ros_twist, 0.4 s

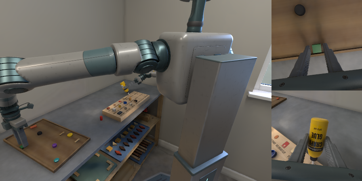R 717 58 115, 21 84 -49, 89 -38 -27, 42. L 372 801 35, 0 0 -100, -79 -62 0, 35. Base. Camera -415 515 614, 82 -41 -40, -44 -90 2

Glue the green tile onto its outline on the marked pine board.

right_twist: {linear: {x: -0.004, y: -0.002, z: -0.007}, angular: {x: 0.00, y: 0.00, z: 0.00}}
right_gripper: {position: 0.038}
left_twist: {linear: {x: -0.001, y: -0.001, z: -0.020}, angular: {x: -0.01, y: 0.01, z: 0.00}}
left_gripper: {position: 0.035}
cmd_vel: {linear: {x: 0.000, y: 0.000}, angular: {z: 0.000}}
